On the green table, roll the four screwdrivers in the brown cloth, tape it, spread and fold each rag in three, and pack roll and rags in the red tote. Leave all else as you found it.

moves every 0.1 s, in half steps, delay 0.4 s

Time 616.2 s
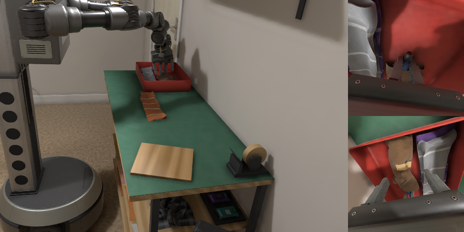C526 R498630649519596522406524476085e456552581 L497651688506597475597500525016e434559702

hold
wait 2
L500502500
L500506500500500500510
L500504500500500500506
hold
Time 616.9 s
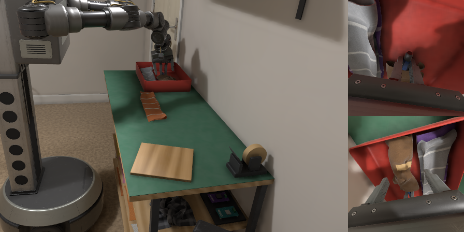C526 R498630649519596522406524476085e456552581 L497650687506597475597500525016e434559702

hold
L498500499500500500505
hold
L500500500
hold
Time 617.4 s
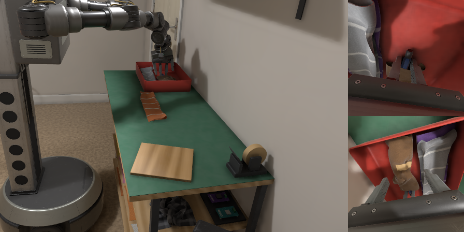C526 R498630649519596522406524476085e456552581 L497651688506597475597500525022e434559702

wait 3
L498498509
L496498517e495490506
L493498523
L493500523
L495500522496500499500
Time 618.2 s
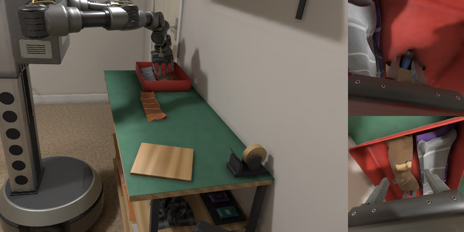C526 R498630649519596522406524476085e456552581 L497651688506597475597500525027e434559702

L495498522490500497500
L493498523488500495500
L493498523488500495500
L493500520487500497500
L495498522488500498500
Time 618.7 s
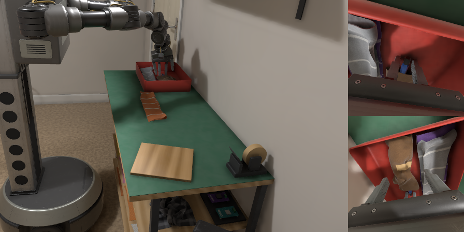C526 R498630649519596522406524476085e456552581 L495651692506597475597500525027e433558704

L497498513493500499500
hold
hold
L500500500501500498489
L500500500
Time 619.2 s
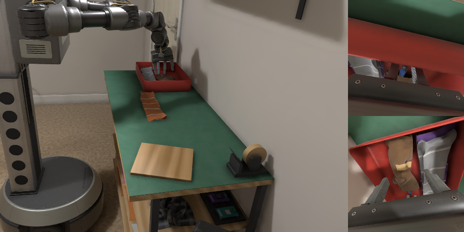C526 R498630649519596522406524476085e456552581 L494651698509593464597500525027e429561709

L500500500500500500500
hold
hold
hold
L498500499500500500493
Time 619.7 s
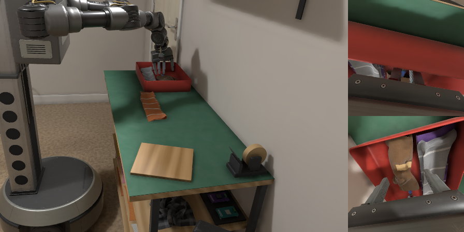C526 R498630649519596522406524476085e456552581 L494651700510592462597499524016e429561709

hold
hold
hold
L500498500
hold
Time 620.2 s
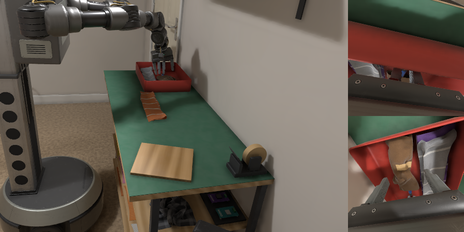C526 R498630649519596522406524476085e456552581 L494651700510592462597500524016e429561709

L501500496
L502500491
L503500487
L503500487
L502500488
L502500488
L502500488
L503500490
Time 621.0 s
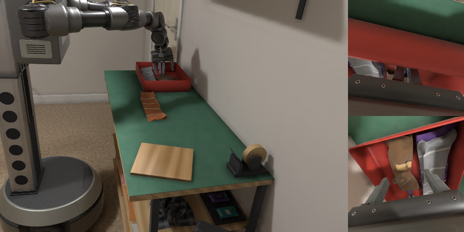C526 R498630649519596522406524476085e456552581 L494651698510592462597500525009e429561709

L502500491
L502500491
L501500490
L502498488
L503498490
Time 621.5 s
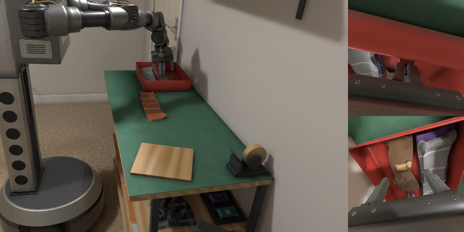C526 R498630649519596522406524476085e456552581 L495651695510592462597500525009e430561708

L502500491
L502500491
L502500491
L502498488
L501500490
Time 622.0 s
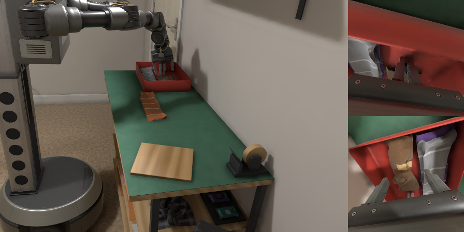C526 R498630649519596522406524476085e456552581 L495651693510592462597500525009e430561708

L501500493
L501500496
hold
hold
hold
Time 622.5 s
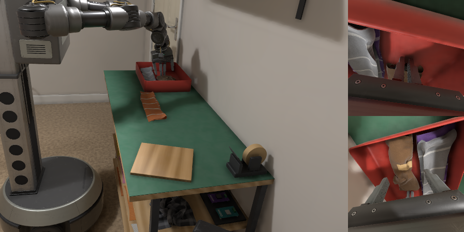C526 R498630649519596522406524476085e456552581 L496651690510592462597500525009e430561707

L501498496
L501498493
L502500491
L502500491
L502500491497500500500
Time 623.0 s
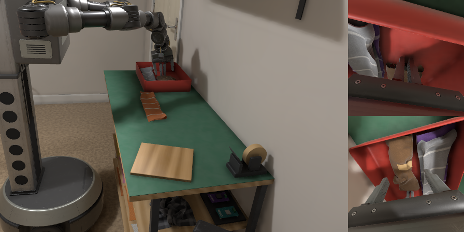C526 R498630649519596522406524476085e456552581 L496651690510592462597500525009e430561707

L502498491
L501500493
L502500491
L502500491
L502498491
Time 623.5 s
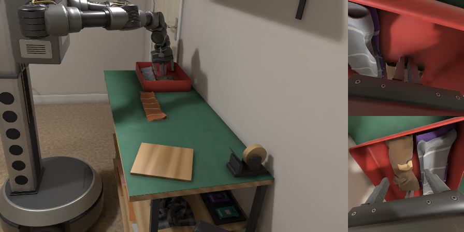C526 R498630649519596522406524476085e456552581 L497651688510592462597500525009e431561706

L502498491
L501500493498500499497
L501500496
hold
L501498498500500500507
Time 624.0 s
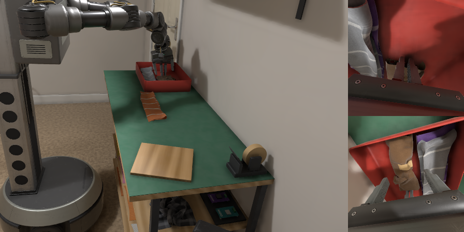C526 R498630649519596522406524476085e456552581 L497651686510592461597500525009e431562706

hold
hold
hold
hold
L498500506
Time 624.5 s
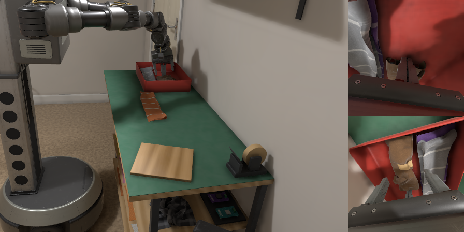C526 R498630649519596522406524476085e456552581 L497651685510591461597500525002e431562706

L495498512502500501500
L494496516503500500500
L496496515503500500510
L496494515
L496488515502500501517
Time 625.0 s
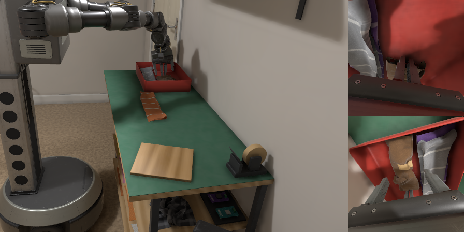C526 R498630649519596522406524476085e456552581 L497651685510591461597500525007e431562706

L494484513
L494482513500500500512
L494480513
L492482512
L495490506
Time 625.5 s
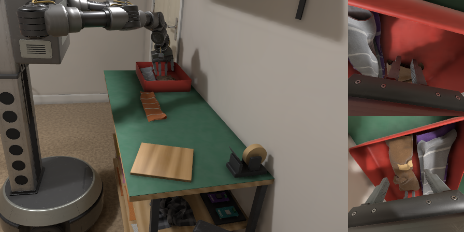C526 R498630649519596522406524476085e456552581 L496650689510592462597500525024e430560707

hold
hold
hold
hold
R502498494497486497500
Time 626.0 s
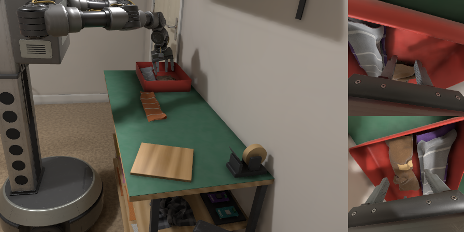C526 R498630649519596522406524476085e456552581 L495645692510592462597500525042e428557710

R505498491492470494497
R506496490492464491500
R504496493491464492500
R505496491491464492500
R505496491491464492497
R506496490491464492500
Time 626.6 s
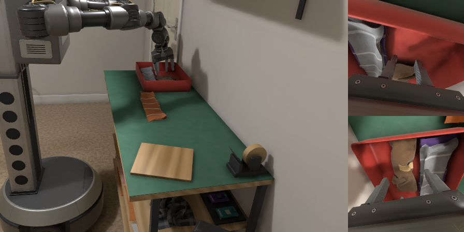C526 R499630648518596522411526462085e456551581 L495645692510592462597500525042e428557710

R505496491491464492500
R506498490491466492500
R506496490491466492500
R506496490491464492500e500480497
R503496490491464492496
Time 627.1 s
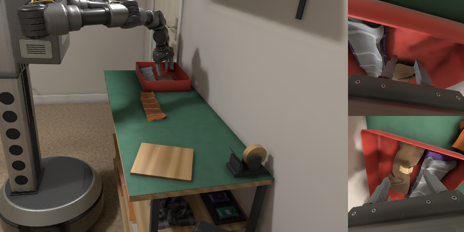C526 R501629645518596520430527433079e456548580 L495645692510592462597500525042e428557710

R503496490491464492500 L500498500
R505496491491466492500e504498495
R506498490491464492500
R506498490491464492500
R508496491491466492500
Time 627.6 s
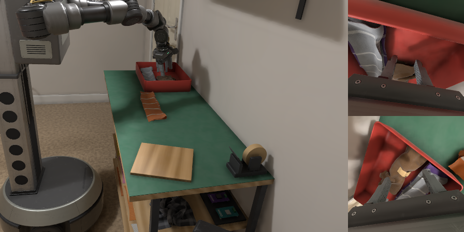C526 R502628643519597518458524413075e456544579 L495645692510592462597500525042e428557710

R506496490491466492496e501502498
R505494491491464492500e505502494
R506496490491464492495e505494491
R505496491491464492500e504492493
R504496493491468492500e505500491
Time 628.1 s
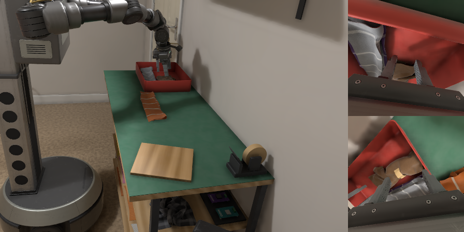C526 R504628640521597516491518402075e457542578 L495645692510592462597500525042e429557710

R504498495494480495500
R501500498
hold
hold
R494500466499500502497 L497478497504506498500
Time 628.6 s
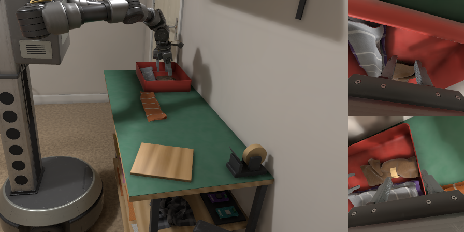C526 R505626638523596515520510403070e458542577 L495645692510592462597500525042e428557710

R489500433499498504494 L495456496510512498503
R487496416498498506500 L494444495513516498500
R486498415496498507497 L495448488513518498500
R486498420496498507500 L491460482511520496500e498454499
R485500422496498507497 L489470475510526495500e498460499
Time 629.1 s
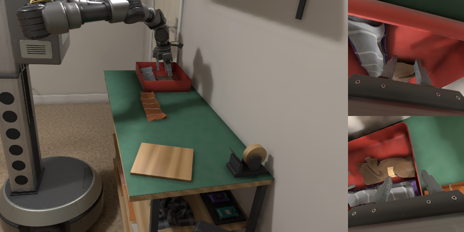C526 R505627634522597514524508403065e460541574 L494642693509593464598499522042e428556710

R486500420498500506500 L488478464511530493500
R486500417498500506497 L488484456511532493500
R488500419496498507500 L490486453511532493500
R488502419496498507500 L489488454511534493500
R488508422496498507500 L488488456508534494500
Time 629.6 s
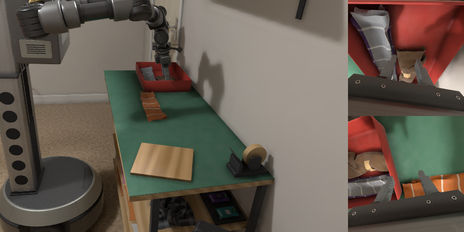C526 R501626615517598512525508404058e469535553 L493632689507596471600494505045e427544711

R489512420498500509496 L486488454508532494500
R491514421498500509500 L489488454511532493500
R489514420496500507500 L490488453511534493503
R489516420496500507500e499500442 L489488451511532493500
R489516420496500507497e497498442 L489490448511532493500
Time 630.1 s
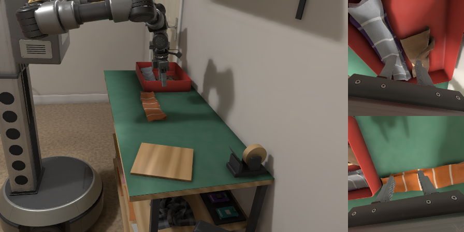C526 R498627591511599510526506404051e473532533 L489628676505598479595489471045e429539708

R491516421496500507500 L486494439510534495500
R491516421496500507500 L487498426505534497500e523486457
R493518428496500507500 L487502416504534498500e527484447
R495520435498500506500 L487506413507534498500e529490441
R498526443 L484506411507534498500e530496436
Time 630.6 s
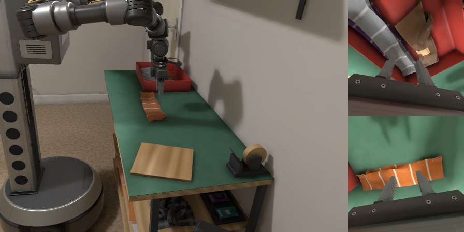C526 R495631570504600507525506403048e473533516 L486625663507599488581487443048e432533702

R500530453 L484506411506532500500e528496432
R502532460 L484506411506534500500
R504530467 L486506412507534498500
R504518480 L487508413507534498500
R501508493 L488512419504532498500
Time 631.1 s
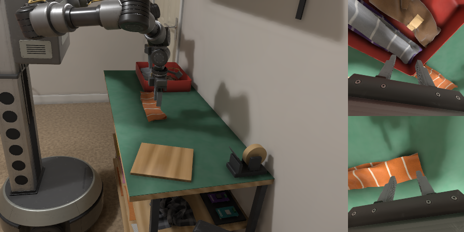C526 R494636554499600505525505403048e472535502 L483626642506599491561490422048e439531688

L490520431503524500500
L492528441501516498500
L494534448501510498500
L493536455500508500500
L496524473500506500500
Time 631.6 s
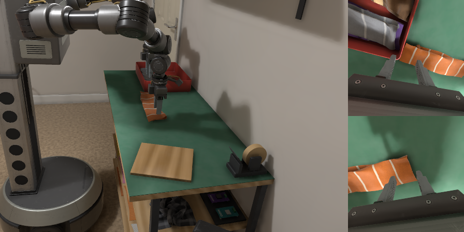C526 R495643546499600505525505403048e471539497 L479628619505600496534494406048e445530668

L499508492
hold
hold
hold
hold
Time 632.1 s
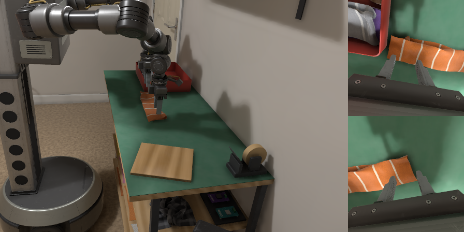C526 R495643547499600505525505403048e471540497 L478636606504600496524495403048e448536656

R499522502
R499542504
R500546503
R500536500
R498522499
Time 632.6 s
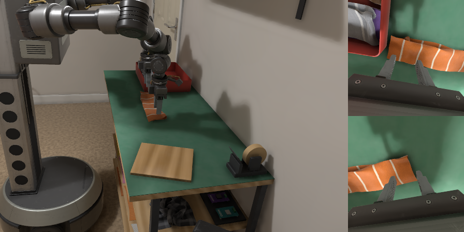C526 R495643547499600505525505403048e471539497 L478636606504600496524495403048e448536656

R499514502
hold
R500502500500500500495
R499502502
R499502504502500501500
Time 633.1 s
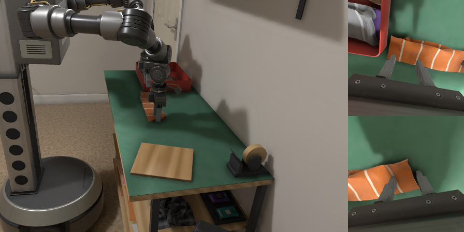C526 R494652547499600505525505403048e473546499 L478636606504600496524495403048e448536656

R499502504502500501495
R498502506
R498502506502500501496
R496502507504500501500
R498502506504500501496
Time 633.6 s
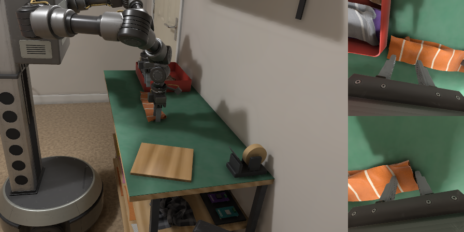C526 R494653548499600506525506403039e473547499 L478636606505600496524495403048e448536656

R496502507504500501500
R498502509506500502496
R498502509506500502500
R498502509507500501496
R497502510509500502500
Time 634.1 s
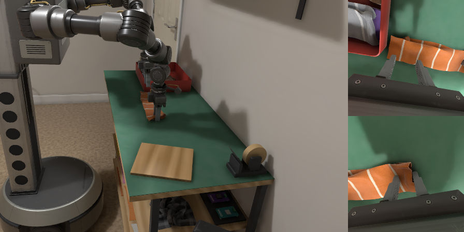C526 R494653549498600507525508403032e473547499 L478636606505600496524495403048e448536656

R497502510509500502496
R497502510509500502500
R498502509507500501496
R498502509506500502500
R498502509506500502496
